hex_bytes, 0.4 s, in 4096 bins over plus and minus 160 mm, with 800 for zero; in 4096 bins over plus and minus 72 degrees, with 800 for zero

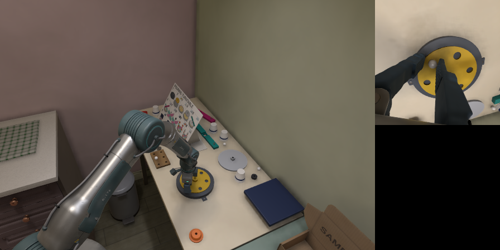R 5 983 787, 1 99 14, 12 -14 98, 29. Base. Camera 1022, 0 61 79, 100 0 0

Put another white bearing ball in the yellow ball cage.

8608936628017FF80EAD5800800800
